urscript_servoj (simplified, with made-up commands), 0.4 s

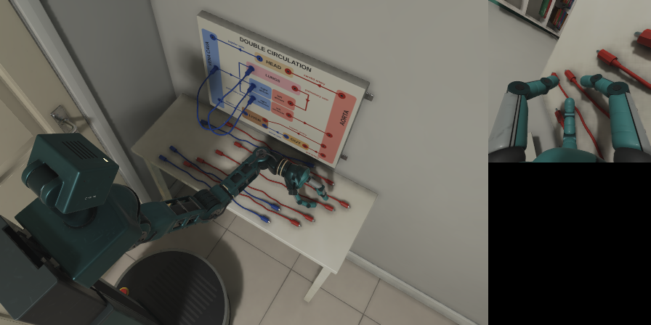R joints 6 36 60 -94 -74 -95, 608 -280 42, 13 -81 -57, -9 56 -82, 42, tips 0 -29 153, 25 15 153, -25 15 152. Torso joints 460. Base. Camera 30 -455 1262, 37 33 -87, 64 -76 -2
servoj([0.1067, 0.6349, 1.0494, -1.6325, -1.2986, -1.6655])
rq_move(183)
set_thumb([0.000, -0.029, 0.153])
set_index([0.025, 0.015, 0.153])
set_middle([-0.025, 0.015, 0.152])
set_torso([0.460])
set_base([0.000, 0.000, 0.0000])

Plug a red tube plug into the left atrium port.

servoj([0.1345, 0.6500, 0.9910, -1.6419, -1.2740, -1.6178])
rq_move(208)
set_thumb([0.000, -0.025, 0.152])
set_index([0.019, 0.011, 0.152])
set_middle([-0.021, 0.012, 0.151])
set_base([0.000, 0.000, -0.0001])
